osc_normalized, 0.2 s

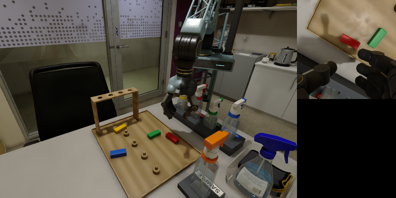R 750 -36 144, -1 0 -100, -10 -99 0, 37, tips 0 -31 175, 30 30 178, 0 30 178, -30 30 177. Base. Camera 1329 19 508, -84 -29 -47, -33 94 2

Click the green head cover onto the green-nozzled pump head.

[0.100, -0.290, -0.172, 0.001, -0.009, -0.396, 0.49, 0.000, -0.017, 0.008, 0.000, 0.007, 0.000, 0.000, 0.012, 0.001, 0.000, 0.011, 0.007, 0.000, 0.000, 0.000]
